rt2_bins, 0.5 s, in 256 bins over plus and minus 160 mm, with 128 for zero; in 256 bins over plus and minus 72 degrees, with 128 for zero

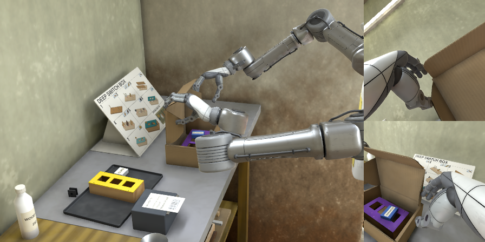R 759 -281 1061, 4 55 -84, 92 31 25, 51, tips 13 17 134, 25 85 135, 7 85 135, -12 85 131. L 754 14 1119, 88 7 -48, -47 -7 -88, 60, tips 12 -13 134, 25 -89 136, 7 -89 135, -11 -89 131. Base. Camera 34 1345 1803, 42 -80 -43, -90 -44 -4

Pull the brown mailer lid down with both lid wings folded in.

0 121 146 129 128 128 117 129 128 128 128 128 128 128 128 128 128 128 128 128 130 112 115 128 128 128 108 128 128 128 128 128 128 128 128 128 128 128 128 128 128 128
